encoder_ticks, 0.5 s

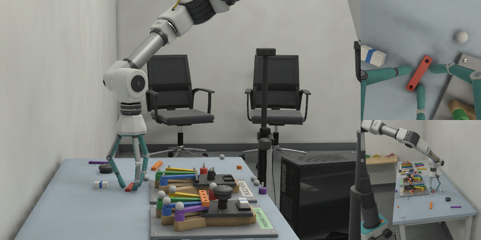R joints 59 60 -98 63 -89 52 49, 484 -477 12, -1 0 -100, -69 72 0, 36, tips 0 -24 199, 21 12 200, -21 12 200. Torso joints 532. Base. Camera 1352 867 458, -60 -78 -16, -79 61 0
2718,2735,937,2766,1041,2643,2611,36,0,-24,199,21,12,200,-21,12,200,532,0,0,2048

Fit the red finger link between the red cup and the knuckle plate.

2717,2735,937,2766,1040,2642,2611,22,0,-17,199,14,9,200,-14,8,200,532,0,0,2048
